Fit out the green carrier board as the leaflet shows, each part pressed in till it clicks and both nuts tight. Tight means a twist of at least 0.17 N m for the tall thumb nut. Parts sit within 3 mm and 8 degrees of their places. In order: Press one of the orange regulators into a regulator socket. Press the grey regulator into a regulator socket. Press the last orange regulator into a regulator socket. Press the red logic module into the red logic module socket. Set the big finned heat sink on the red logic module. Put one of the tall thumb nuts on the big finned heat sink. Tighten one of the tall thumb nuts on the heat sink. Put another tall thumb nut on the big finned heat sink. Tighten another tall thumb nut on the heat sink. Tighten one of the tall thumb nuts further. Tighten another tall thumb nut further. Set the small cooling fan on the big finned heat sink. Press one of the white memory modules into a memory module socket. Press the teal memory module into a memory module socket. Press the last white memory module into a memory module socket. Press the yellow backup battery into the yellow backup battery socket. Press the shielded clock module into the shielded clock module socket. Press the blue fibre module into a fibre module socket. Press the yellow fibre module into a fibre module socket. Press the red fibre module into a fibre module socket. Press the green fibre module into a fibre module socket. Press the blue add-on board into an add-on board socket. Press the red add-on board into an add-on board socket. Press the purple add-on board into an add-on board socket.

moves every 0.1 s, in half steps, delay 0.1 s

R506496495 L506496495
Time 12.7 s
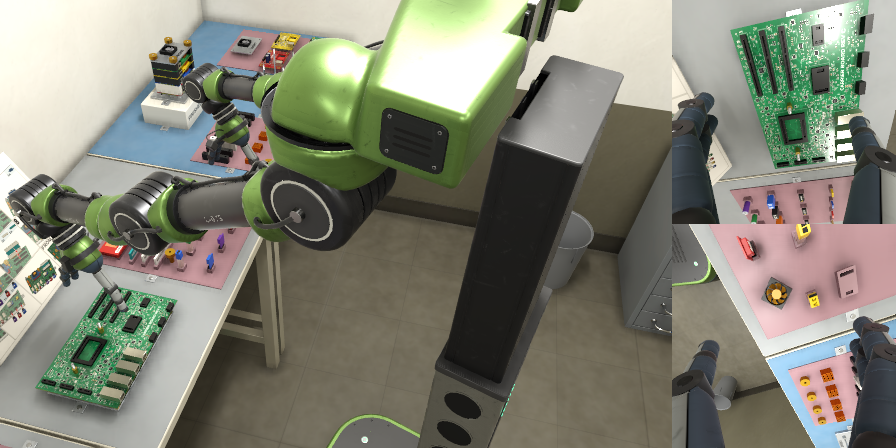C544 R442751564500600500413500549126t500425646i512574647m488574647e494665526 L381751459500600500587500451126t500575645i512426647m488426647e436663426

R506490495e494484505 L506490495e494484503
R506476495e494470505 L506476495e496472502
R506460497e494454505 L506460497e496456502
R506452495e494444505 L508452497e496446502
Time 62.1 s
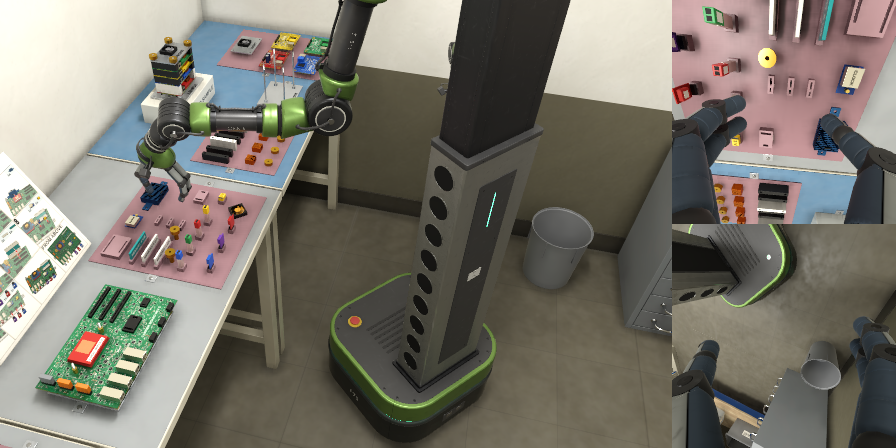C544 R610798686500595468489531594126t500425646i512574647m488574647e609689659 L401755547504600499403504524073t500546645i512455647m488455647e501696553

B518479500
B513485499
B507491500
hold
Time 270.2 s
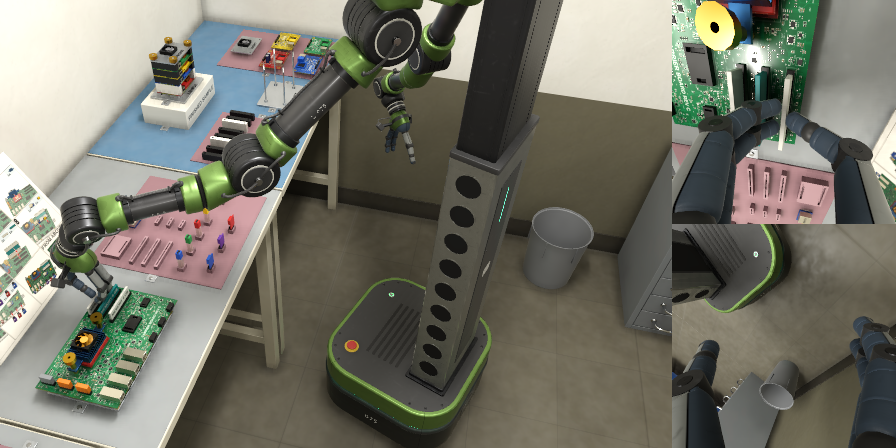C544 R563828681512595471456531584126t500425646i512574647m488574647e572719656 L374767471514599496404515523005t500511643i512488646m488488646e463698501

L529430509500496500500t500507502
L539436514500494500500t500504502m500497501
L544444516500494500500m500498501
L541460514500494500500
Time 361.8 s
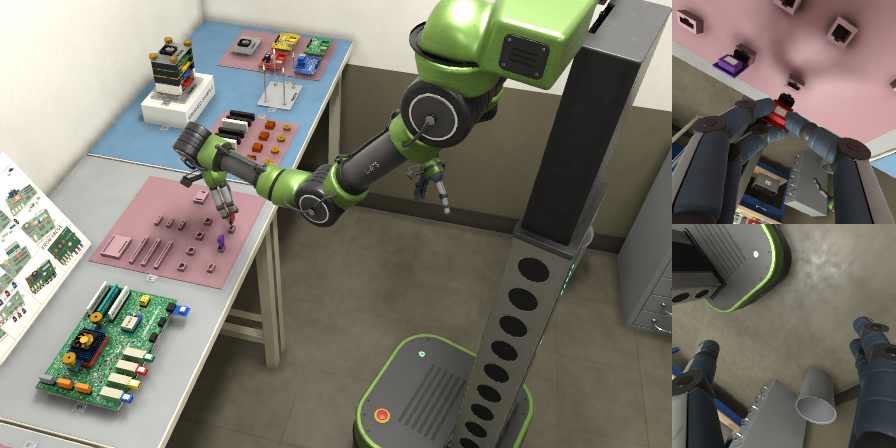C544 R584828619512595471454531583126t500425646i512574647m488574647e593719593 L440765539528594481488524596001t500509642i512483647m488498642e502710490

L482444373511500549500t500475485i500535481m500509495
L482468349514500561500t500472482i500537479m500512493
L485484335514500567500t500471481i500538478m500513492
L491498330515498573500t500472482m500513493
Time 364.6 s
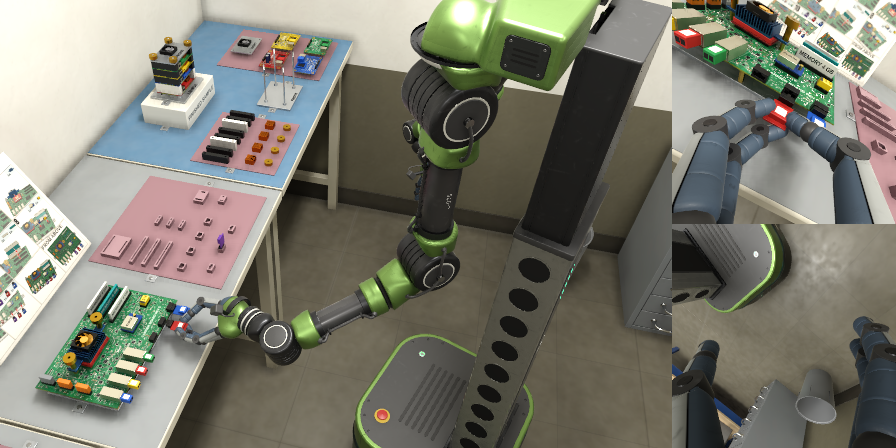C544 R584828619512595471454531583126t500425646i512574647m488574647e593719594 L425774457406532505494467594001t500509643i512483647m488498643e553728465

L494498501
L492500501
L488500501
L488500501t500484493i500531483m500499500
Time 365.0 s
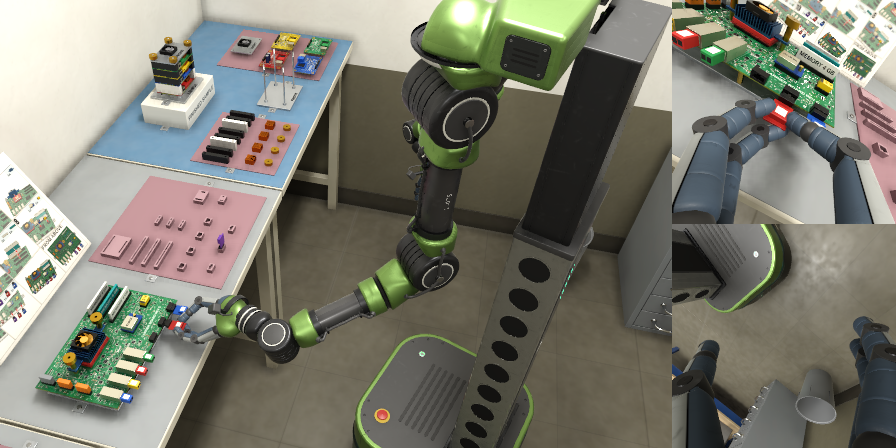C544 R584828619512595471454531583126t500425646i512574647m488574647e593719594 L424774457406533505493467594001t500509643i512483647m488498643e552728465

L488498501
L490498501
L494498501
Lt500482492i500533481m500502500
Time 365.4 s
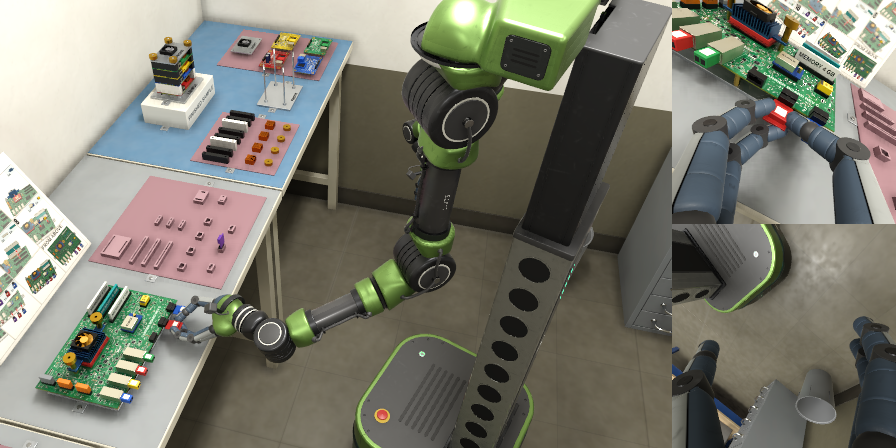C544 R584828619512595471454531583126t500425646i512574647m488574647e593719594 L422774457406533505493467594002t500509643i512483647m488497643e551728464

Lt500479489i500535479m500504498
Lt500477487i500537477m500507497
Lt500478488m500505497
L494498499t500475486i500539475m500508496
L490498501t500473483i500541472m500510495
L484498501t500472483i500542472
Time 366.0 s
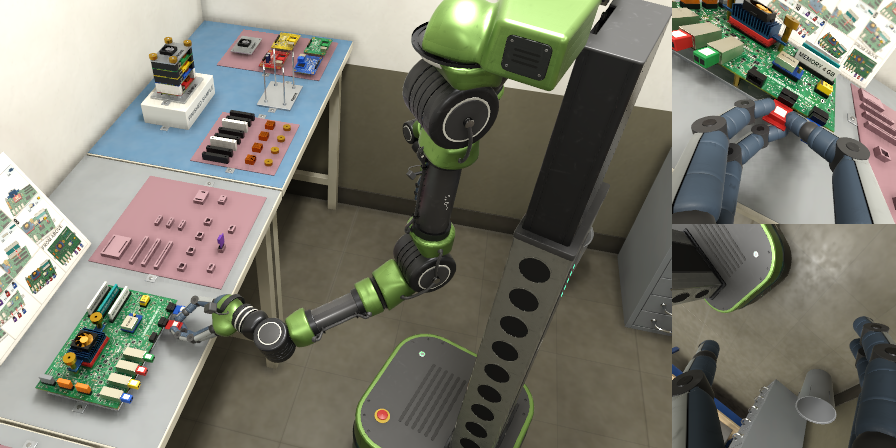C544 R584828619512595471454531583126t500425646i512574647m488574647e593719594 L422774458406533505493467594001t500508643i512483647m488498643e550728464

L480498502m500510495
L478498502t500473484i500543471
hold
Lt500470479i500535483m500517489
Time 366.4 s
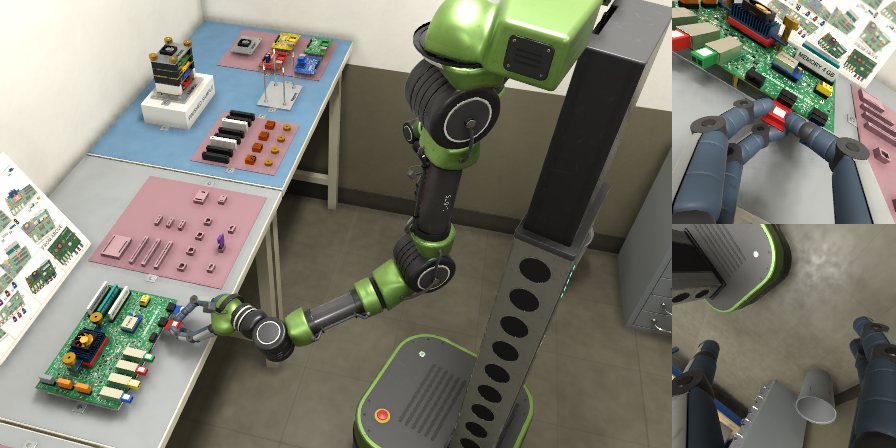C544 R584828619512595471454531583126t500425646i512574647m488574647e593719594 L421774458406533505493467594000t500507642i512482647m488498643e550728464

hold
hold
hold
L490500497t500479487i500529488m500513492
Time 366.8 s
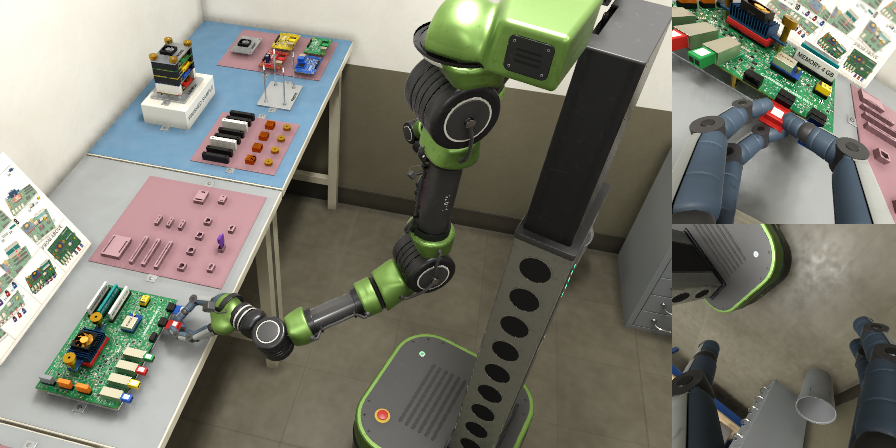C544 R584828619512595471454531583126t500425646i512574647m488574647e593719594 L421774458406533504493467594000t500505640i512481647m488499642e550728464

L497500494t500493497i500511497m500504498
L501500494t500501500i500499500m500499500
L505500493t500502500i500498500m500498500
L505500493t500502500i500497500m500497500
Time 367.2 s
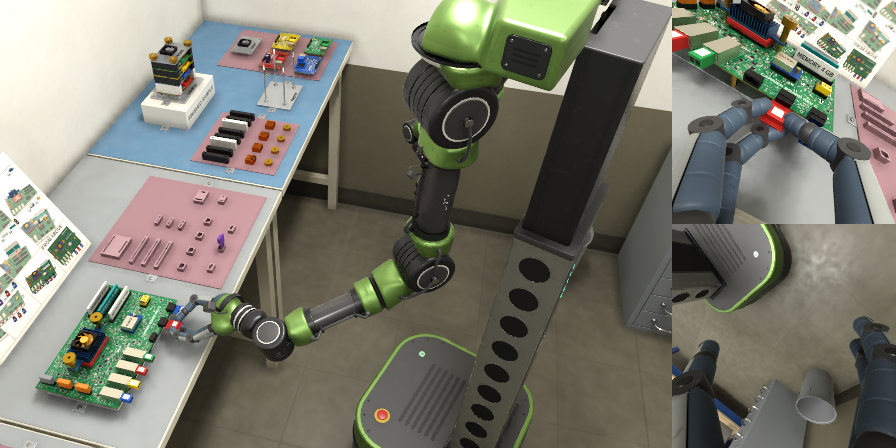C544 R584828619512595471454531583126t500425646i512574647m488574647e593719594 L421774458406533505493467594002t500508641i512480647m488498642e550728464

L507496493t500503500i500496500m500496500
L519486492500500500500t500511503i500494500m500484503
L530472493t500514504m500480504
L534462503497500494500i500500499m500480503
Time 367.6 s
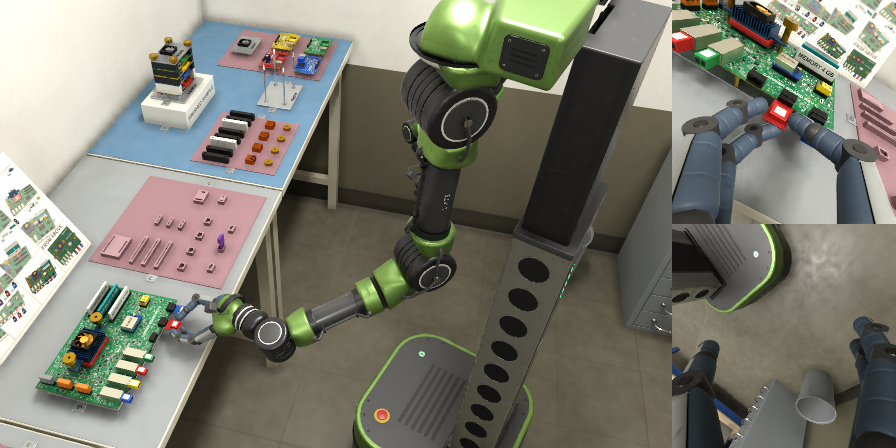C544 R584828619512595471454531583126t500425646i512574647m488574647e593719594 L423773457406533505493467594016t500515643i512475647m488488644e551728465

L532458517497502484500t500505502i500503500m500484502
L526460542493502468500i500504500m500496501
L520462562492502455500m500503500
L515466575489500447500m500506500
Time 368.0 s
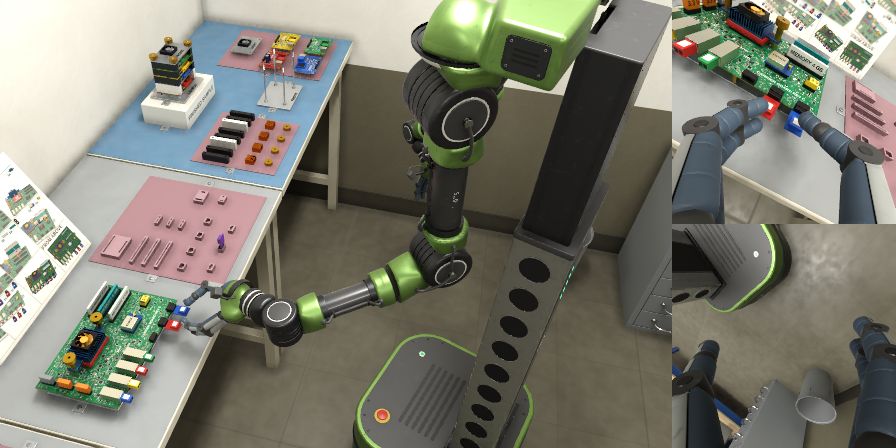C544 R584828619512595471454531583126t500425646i512574647m488574647e593719594 L428767461411544505491471595031t500523645i512477647m488472647e559727467

L513470579489500443500
L512474585488500439500m500503500
L508476592488500433500
L508480606485500425500
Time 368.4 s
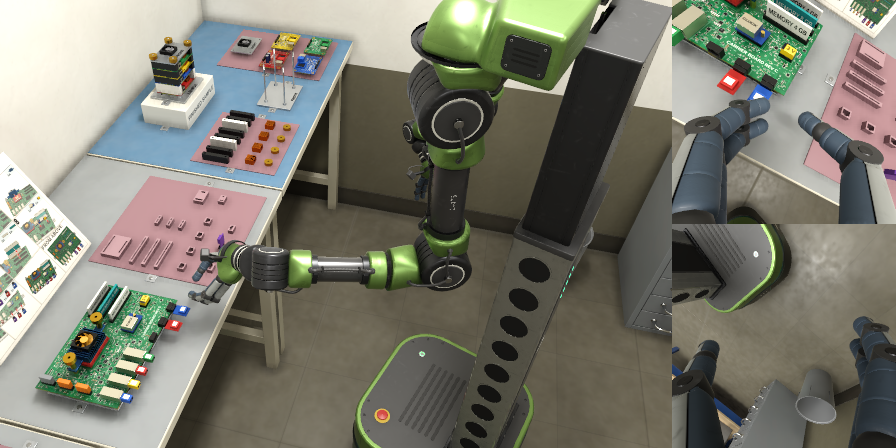C544 R584828619512595471454531583126t500425646i512574647m488574647e593719594 L431762477431573501483483597028t500523646i512478647m488478647e560727465

L507482618482500417500
L507486626482500411500
L506490628482500407500
L505496624482500411500
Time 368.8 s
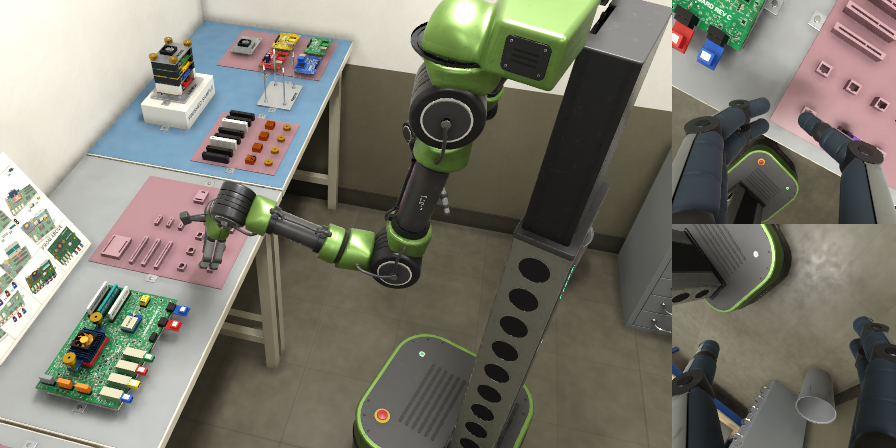C544 R584828619512595471454531583126t500425646i512574647m488574647e593719594 L433761497474596491481504598028t500523646i512478647m488478647e537727466

L504500614485500419500
L505506596488500431500
L503510578491500445500
L503516556492502461500
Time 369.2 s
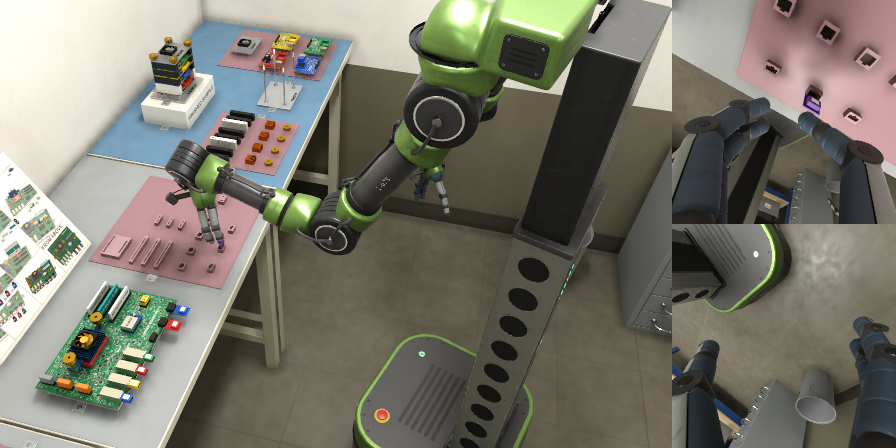C544 R584828619512595471454531583126t500425646i512574647m488574647e593719593 L435761517521596481487522597027t500523646i512478647m488478647e508717479

L503520538496502474500
L504530520499500486500
L503538508
L502542500
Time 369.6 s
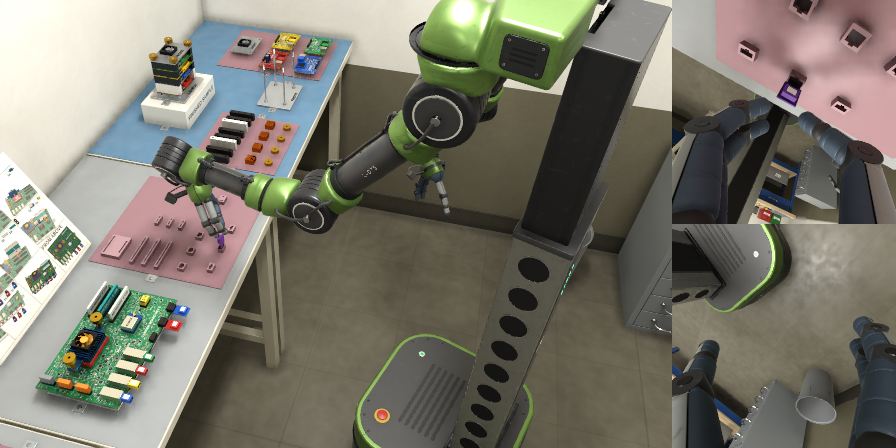C544 R584828619512595471454531583126t500425646i512574647m488574647e593719593 L435766524536591478491527596027t500523646i512478647m488478647e497709485

L502536498
L500524498
hold
hold
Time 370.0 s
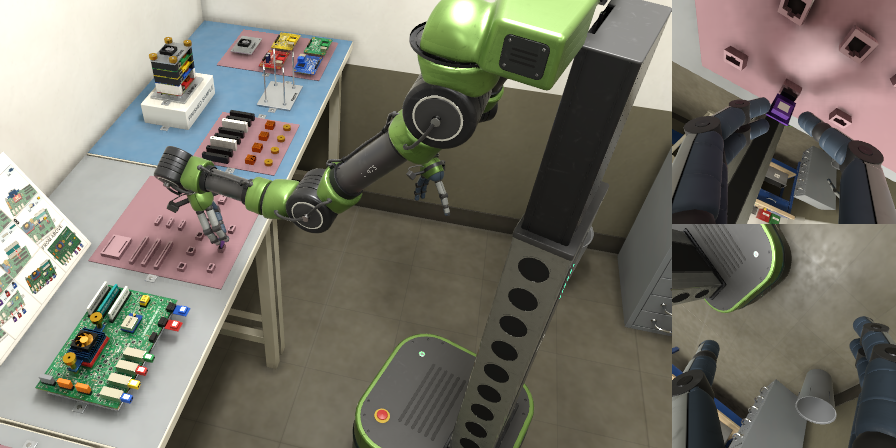C544 R584828619512595471454531583126t500425646i512574647m488574647e593719593 L435772524536591478491527596027t500523646i512478647m488478647e496709486

L502498498
hold
Lt500496500i500505500m500505500
L504498498500500502500t500495500i500506500
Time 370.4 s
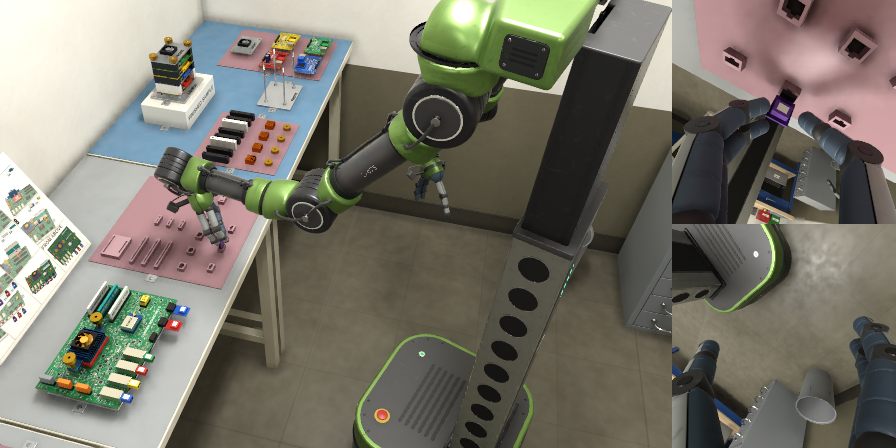C544 R584828619512595471454531583126t500425646i512574647m488574647e593719593 L435772524536591478491527596027t500523646i512478647m488478647e497709486

L504500498501500506500t500495500i500506500m500505500
L504500498503500506500t500495500i500506500m500505500
Lt500495500i500506500m500505500
Lt500495500i500505500m500506500
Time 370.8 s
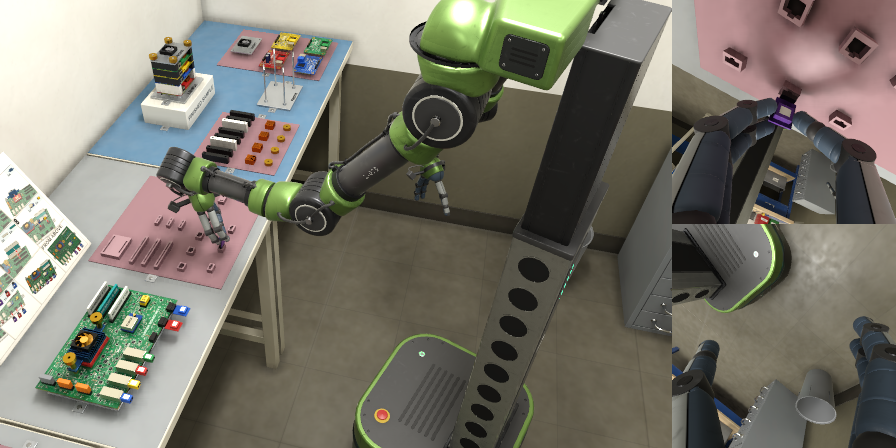C544 R584828619512595471454531583126t500425646i512574647m488574647e593719593 L436772524534592479490526596014t500517646i512485647m488485647e498710485

L502500500500500502500t500493497i500507497m500505498
Lt500479489i500519491m500515493
Lt500469480i500528484m500523487
Lt500472483i500529484m500518490
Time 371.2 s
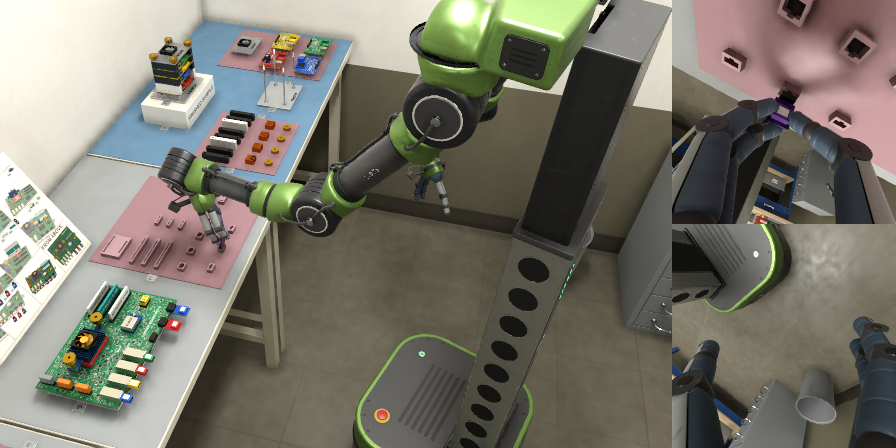C544 R584828619512595471454531583126t500425646i512574647m488574647e593719593 L436772524533592479490526596004t500511644i512485648m488494644e499710485

Lt500479489i500529486m500509496
L504496500t500477487i500533483m500510495
L504492498
L504474496t500479489i500531485m500509496
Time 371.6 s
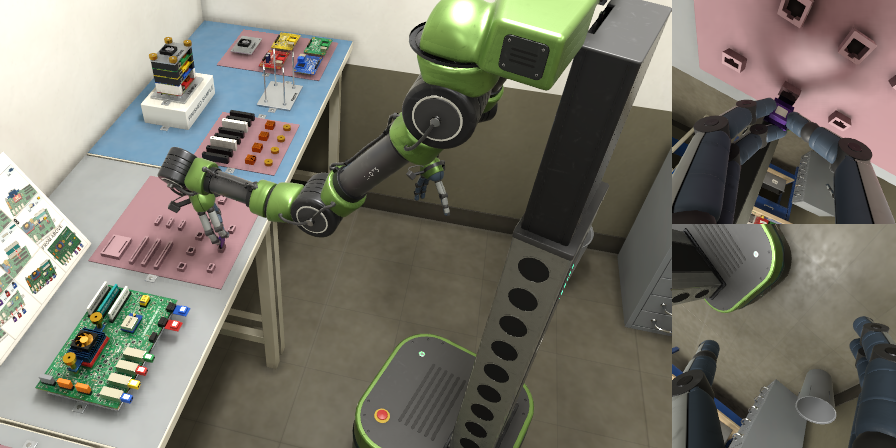C544 R584828619512595471454531583126t500425646i512574647m488574647e593719593 L435772524532592479490526596002t500510643i512484647m488497643e499710485

L503454492500500504500t500476486i500534482m500511494
L506442473503500514500t500479489i500531484m500508496
L508440451506498526500m500507497
L511448421510498541500t500478488i500533483m500508496
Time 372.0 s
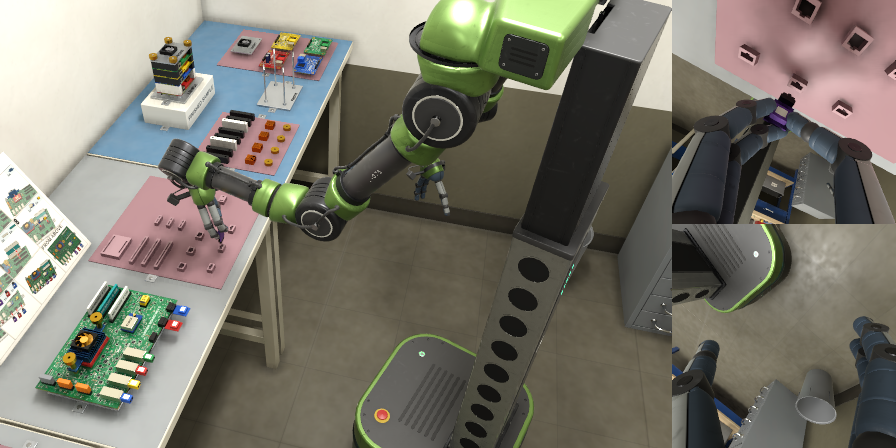C544 R584828619512595471454531583126t500425646i512574647m488574647e593719593 L436765521528594480489524596002t500510643i512484647m488497642e501712483

L513458398511498553500t500475485i500535480m500511494
L516472372514500569500t500472483i500538478m500513493
L517482354517500579500t500471481i500539477m500514492
L516496340518500587500m500513493
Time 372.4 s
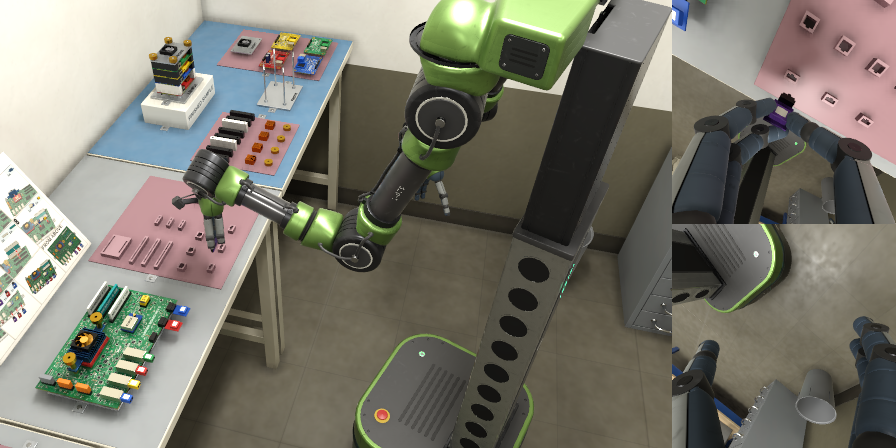C544 R584828619512595471454531583126t500425646i512574647m488574647e593719593 L437758503494599488482510598001t500509642i512484647m488498642e520723472

L513506336518498591500t500472483m500512494
L510516344516498589500
L505522357516496583500
L498530370513496575500m500510494
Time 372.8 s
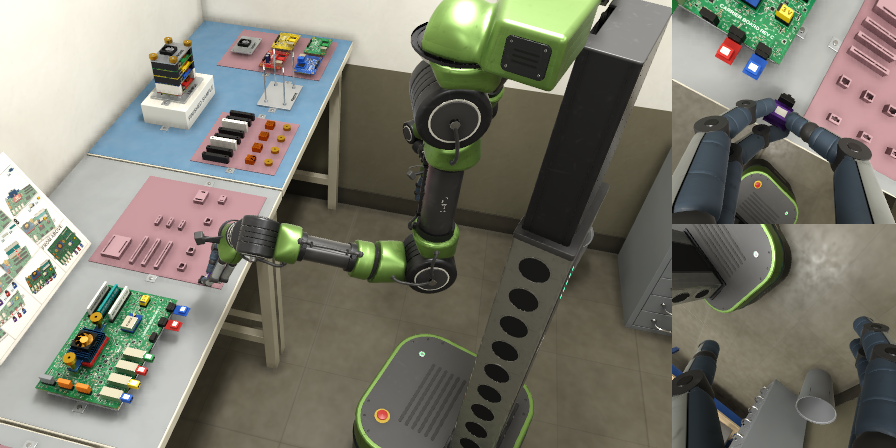C544 R584828619512595471454531583126t500425646i512574647m488574647e593719593 L437759476445584501483488598000t500509642i512484647m488499642e553728464

L493538376512496569500t500473484m500510495
L485546383512496567500
L480550391512496565500t500474485i500539477m500509495
L474550410511496553500
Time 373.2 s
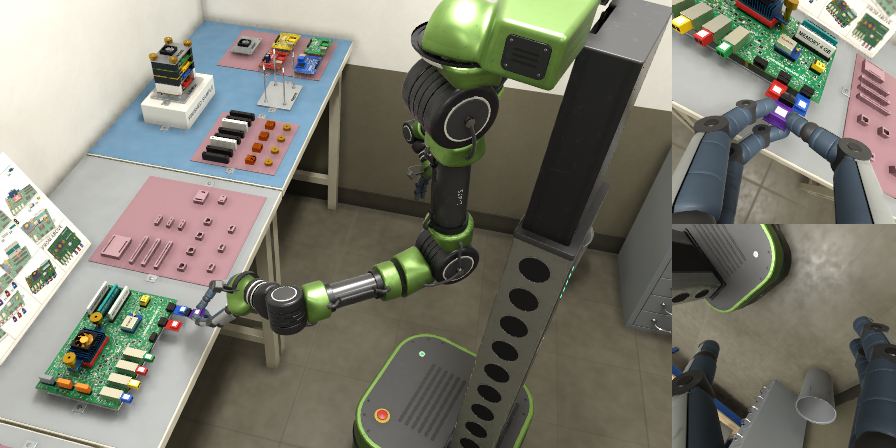C544 R584828619512595471454531583126t500425646i512574647m488574647e593719594 L435765456416554506490473596000t500509642i512484647m488499642e562727469

L470548434508498539500
L467540465504498524500t500477487i500537478m500506496
L465530487501498514500t500482492i500533482m500501499
L464516501t500484493i500532483m500499500
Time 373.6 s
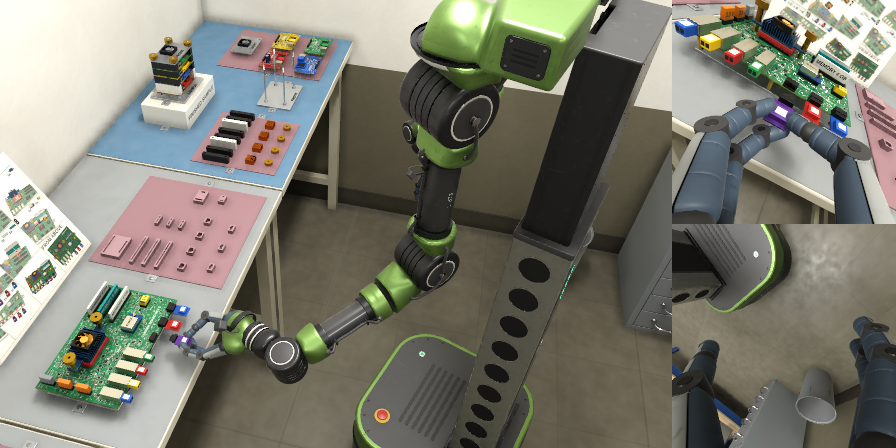C544 R584828619512595471454531583126t500425646i512574647m488574647e593719594 L429773445406533507495466594001t500509642i512484647m488499642e552728465

L467506507m500501500
L476500506m500501500
hold
hold
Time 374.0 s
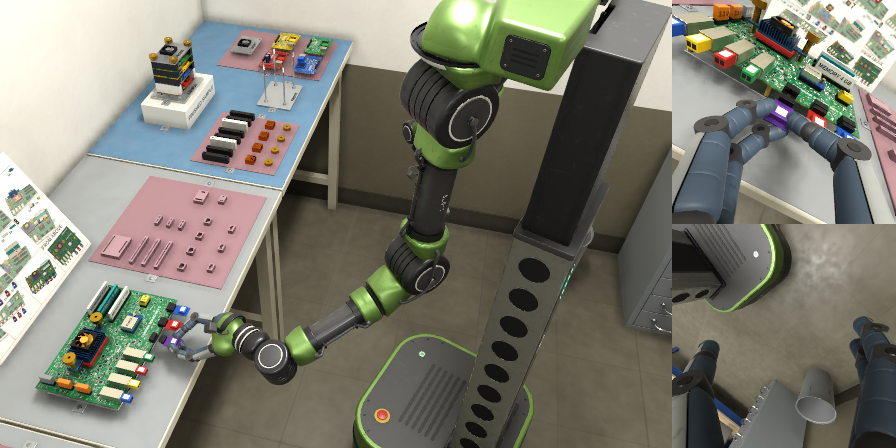C544 R584828619512595471454531583126t500425646i512574647m488574647e593719594 L423774446405531506495466594001t500510643i512484647m488498643e547728462

Lt500485493i500531483m500499500
hold
Lt500486494i500530484m500498501
L500498500498502498500
L498498498498502496500
L498498498498500496500
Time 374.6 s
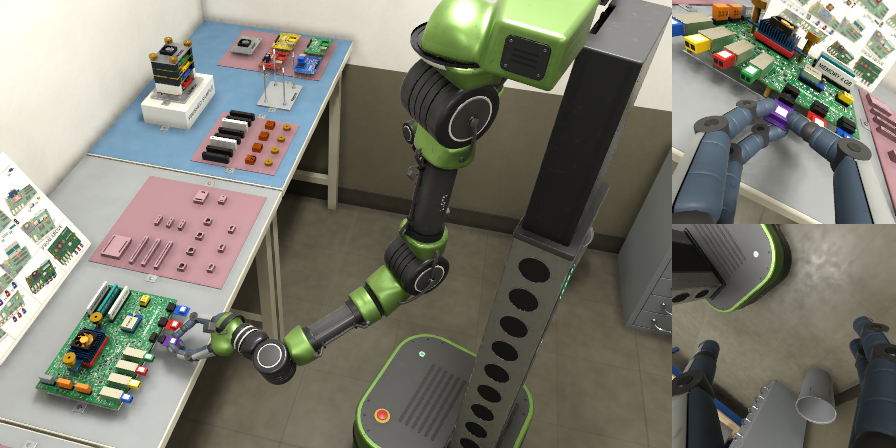C544 R584828619512595471454531583126t500425646i512574647m488574647e593719594 L423774446405532507496467594002t500510643i512484647m488498643e547728462

L498498500
L496500500
L492500501t500487495
L488500501
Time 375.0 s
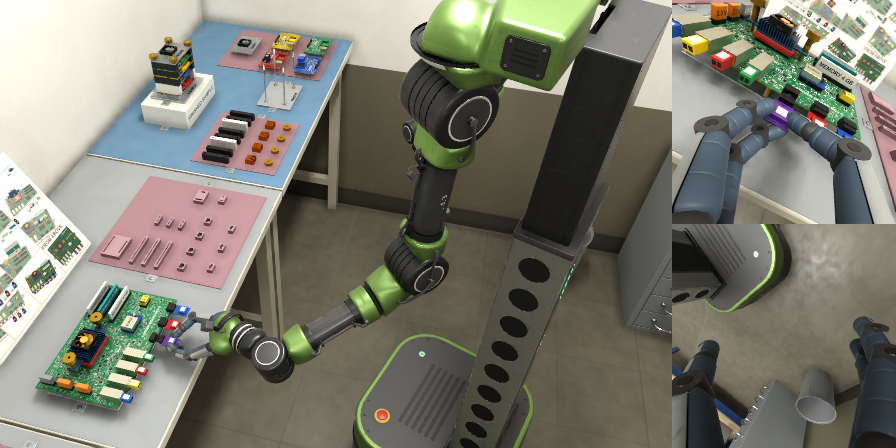C544 R584828619512595471454531583126t500425646i512574647m488574647e593719594 L422774446406533506495468595002t500510643i512484647m488497644e546728462

L488498503
L488498503
L490498501t500487495i500528485m500498501
L492498501m500497501
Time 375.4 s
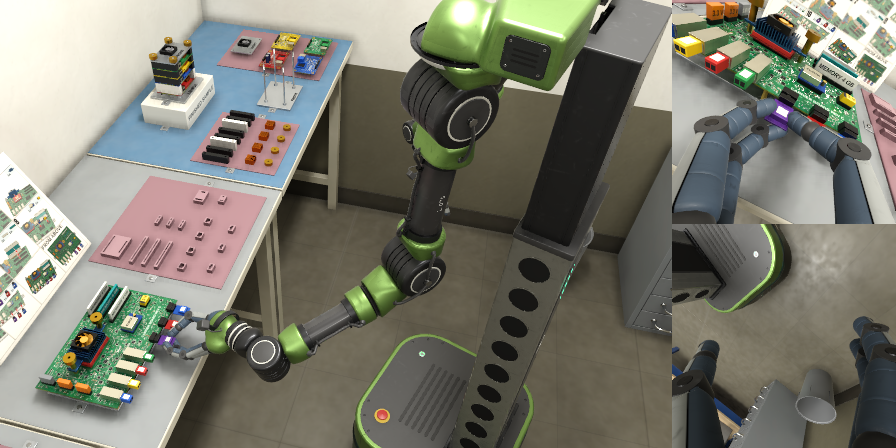C544 R584828619512595471454531583126t500425646i512574647m488574647e593719594 L420774447406533506495468595003t500511644i512484647m488497644e545728462

Li500529484m500498500
Lt500485493i500530483m500501499
Lt500482492i500532482m500505498
Lt500480490i500534480m500506497
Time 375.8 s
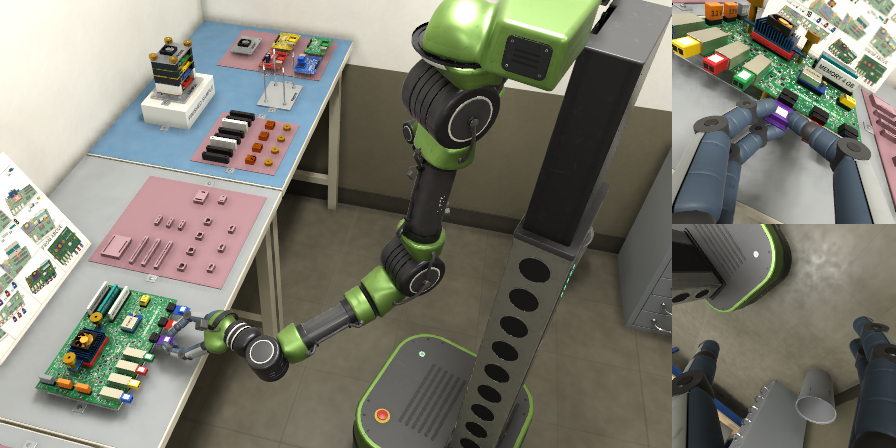C544 R584828619512595471454531583126t500425646i512574647m488574647e593719594 L420774447406533506495468594003t500510644i512484647m488496644e544728461

Lt500474485i500539476m500511495
L490498501t500471482i500541473m500513493
L484498501i500542472
L480498502
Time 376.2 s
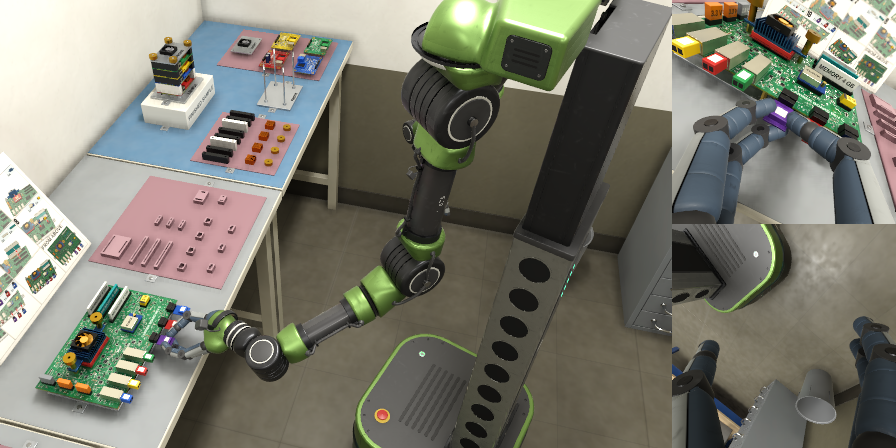C544 R584828619512595471454531583126t500425646i512574647m488574647e593719594 L419774447406533506495468594001t500509643i512484647m488498643e544728461

L480498502t500473484i500543471
L482498502t500470479i500536482m500517488
hold
L482498500500502500500
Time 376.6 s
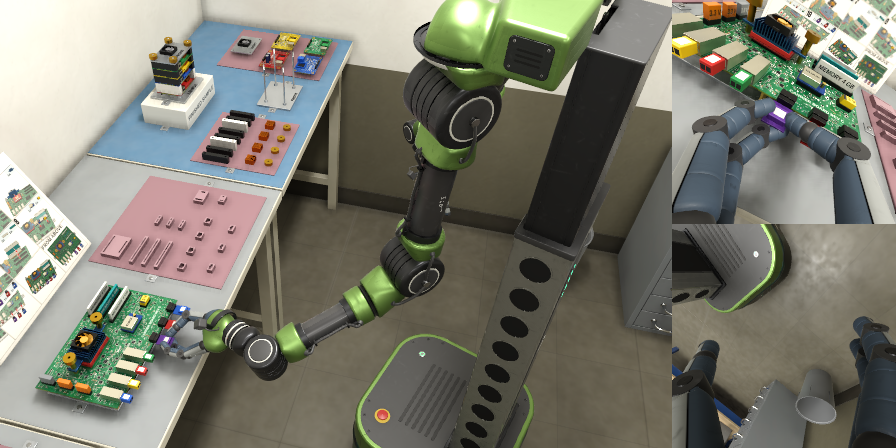C544 R584828619512595471454531583126t500425646i512574647m488574647e593719594 L419774447406533506494468594000t500508642i512483647m488499642e543728461

hold
hold
L492498497t500479487i500529487m500513492
L499498494t500492497i500511497m500505498
L503498494t500501500i500499500m500499500
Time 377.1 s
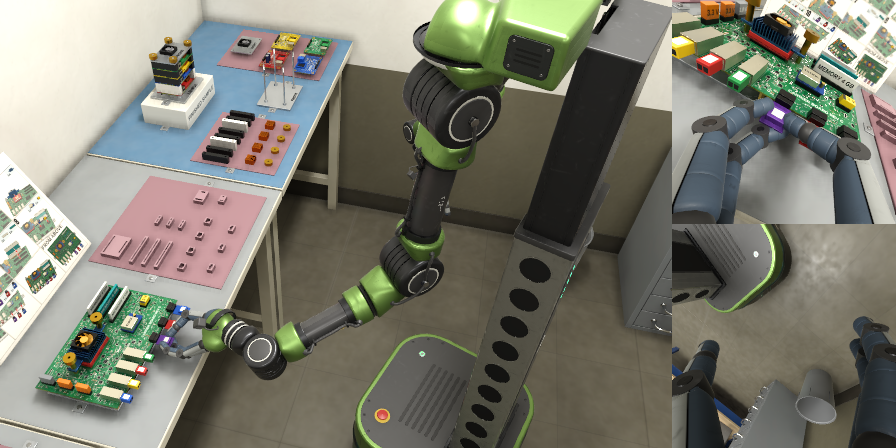C544 R584828619512595471454531583126t500425646i512574647m488574647e593719594 L419774448406534506495468595000t500506640i512482648m488499642e543727461

L507498493t500502500i500498500m500498500
L507498493t500502500i500497500m500497500
L510496495t500503500i500496500m500496500
L515486493
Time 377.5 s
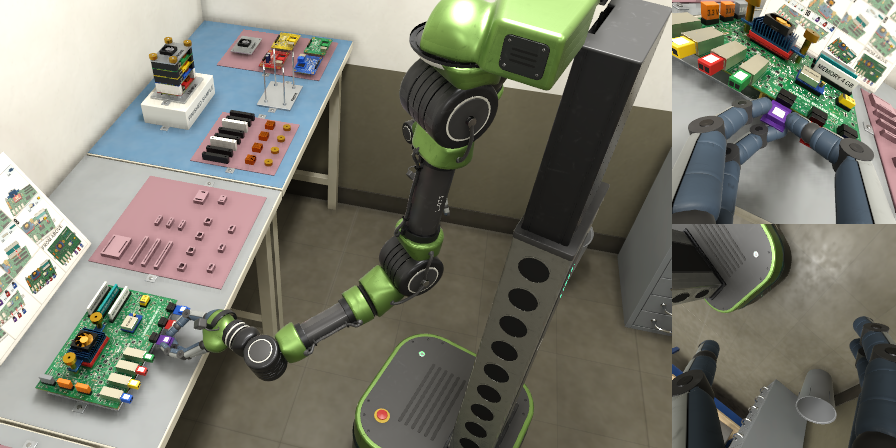C544 R584828619512595471455531583126t500425646i512574647m488574647e593719594 L419774448406533507495468595005t500510641i512480648m488496642e544728461

L523472492t500502500i500497500m500497500
L529450491i500500499m500499499
L535428489t500499500i500501500
L539408486m500506496
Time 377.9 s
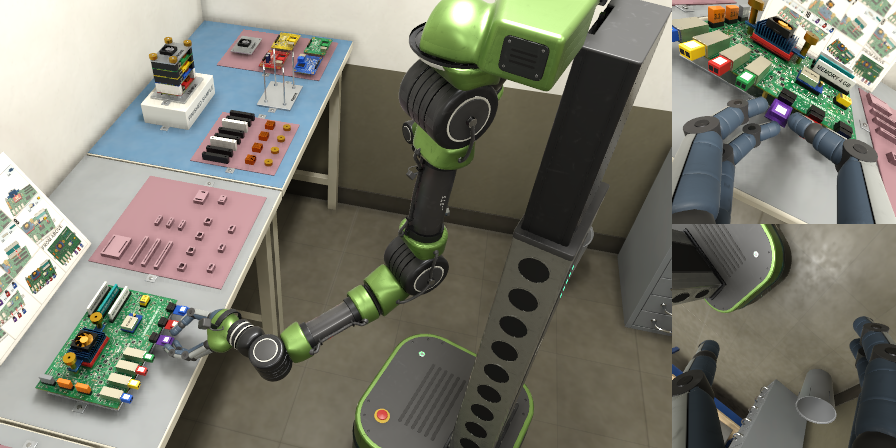C544 R584828619512595471454531583126t500425646i512574647m488574647e593719593 L422772447407535507495467594014t500513641i512476648m488487645e548728463

L549414489t500502502i500502500m500496501
L543418490t500506503m500492503
L535426491t500507503i500502499m500491504
L528442493t500506502i500502499m500493502
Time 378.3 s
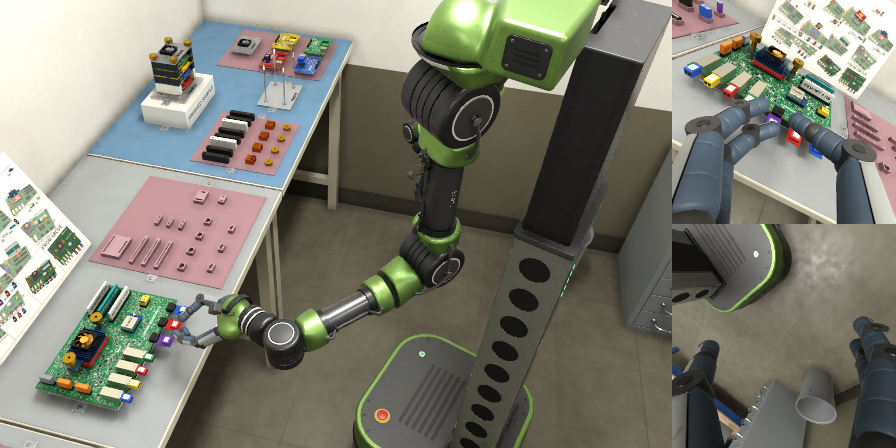C544 R584828619512595471454531583126t500425646i512574647m488574647e593719594 L430756444406534507495468595014t500514643i512478648m488488644e555727467

L522458494t500504501
L514474495m500497501
L508488497
hold
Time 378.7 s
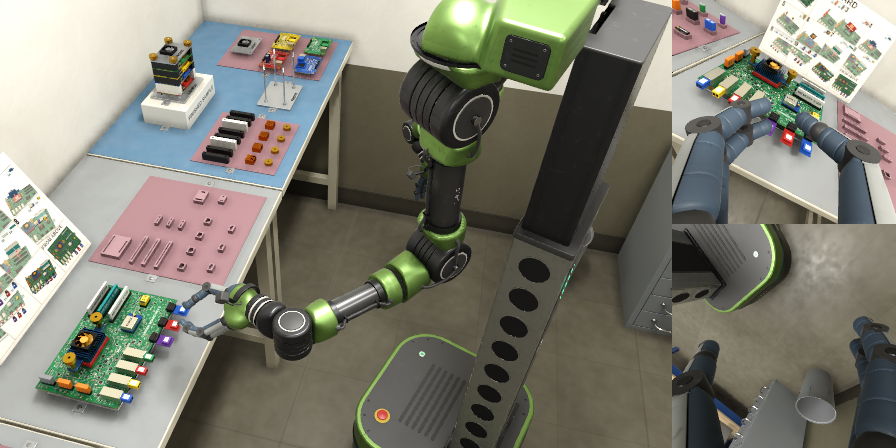C544 R584828619512595471454531583126t500425646i512574647m488574647e593719594 L433748443406534507495468595023t500520645i512480647m488481646e559727470

hold
hold
hold
hold
